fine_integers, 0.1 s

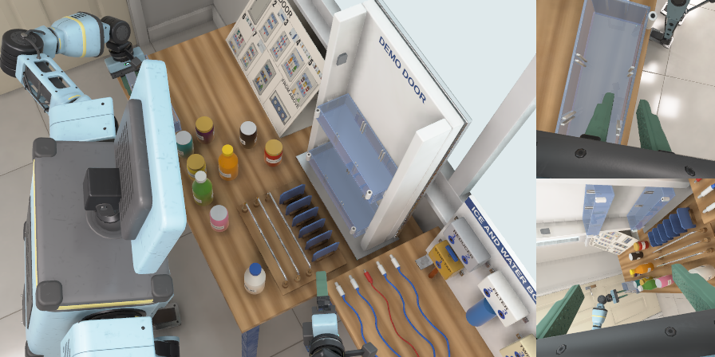R 474 -191 424, 19 87 -46, 6 -48 -88, 110. L 101 625 92, 12 -36 -93, -96 -28 -1, 30. Base. Camera 253 -499 1712, 11 42 -90, 98 -18 4
47393,-19095,42358,-20559,534,-2393,11000,10099,62520,9175,23021,-17326,4647,2977,0,0,0

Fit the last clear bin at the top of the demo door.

47411,-19122,42253,-20561,546,-2373,11000,9148,63258,7774,22954,-17263,4566,2978,-8,14,0
